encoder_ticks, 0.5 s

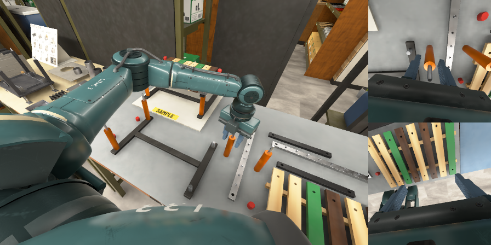R joints -9 99 26 121 -73 99 -145, 329 -378 260, 0 0 -100, 0 -100 0, 110. L joints 88 22 -97 90 88 -82 53, 475 58 97, 0 0 -100, -27 -96 0, 40. Torso joints 386. Base. Head 30 45. Camera 100 40 516, 62 35 -70, 49 -87 0
1943,3178,2342,3427,1212,3174,403,110,3046,2299,946,3070,3046,1114,2648,40,386,0,0,2048,2385,2557

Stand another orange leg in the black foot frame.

1943,3178,2342,3427,1212,3174,403,110,3046,2299,946,3071,3046,1114,2648,1,386,0,0,2048,2384,2557
